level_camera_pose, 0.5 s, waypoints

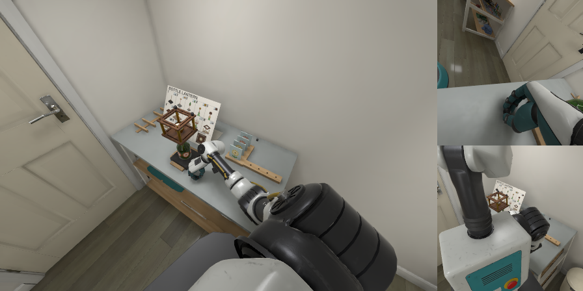R -105 738 452, 0 100 0, -98 0 -20, 6, tips 15 35 124, 25 56 126, 7 57 125, -10 40 61, -21 40 56. Base. Head -41 46. Camera 1476, 1 73 68, 100 -1 0
R474685363500600500402500480006t500500500i500500500m500500500r500500500l500500500 B500500500 E500500

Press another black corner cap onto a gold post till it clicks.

R474680363500600500402500480000t501511496i498493498m499496498r500501496l500501496
